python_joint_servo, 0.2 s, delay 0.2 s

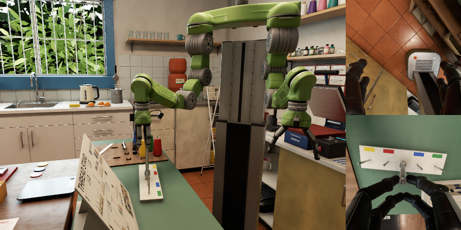R joints 12 -3 39 78 119 149 63, 486 -280 179, 0 0 -100, 71 70 1, 9, tips 18 -13 146, 18 12 146, -18 5 146, -18 -6 145. L joints 18 -40 66 89 65 -154 137, 358 288 207, 0 0 -100, 0 -100 0, 126, tips 18 74 147, 18 -74 147, -18 -74 147, -18 74 147. Torso joints 841. Base. Camera 1263 288 484, -86 -47 -18, -48 88 1
right.servo_j([0.204, -0.060, 0.681, 1.356, 2.085, 2.597, 1.102])
right.gripper.move(0.009)
right.move_thumb(0.018, -0.013, 0.146)
right.move_index(0.018, 0.012, 0.146)
right.move_middle(-0.018, 0.005, 0.146)
right.move_ring(-0.018, -0.006, 0.145)
left.servo_j([0.315, -0.693, 1.147, 1.554, 1.135, -2.685, 2.391])
left.gripper.move(0.126)
left.move_thumb(0.018, 0.074, 0.147)
left.move_index(0.018, -0.074, 0.147)
left.move_middle(-0.018, -0.074, 0.147)
left.move_ring(-0.018, 0.074, 0.147)
torso.move(0.841)
base.move(0.000, 0.000, 0.000)

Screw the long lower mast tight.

right.servo_j([0.223, -0.026, 0.542, 1.505, 1.977, 2.724, 1.843])
right.gripper.move(0.000)
right.move_thumb(0.018, -0.004, 0.142)
right.move_index(0.018, 0.000, 0.141)
right.move_middle(-0.018, -0.006, 0.140)
right.move_ring(-0.018, 0.005, 0.140)
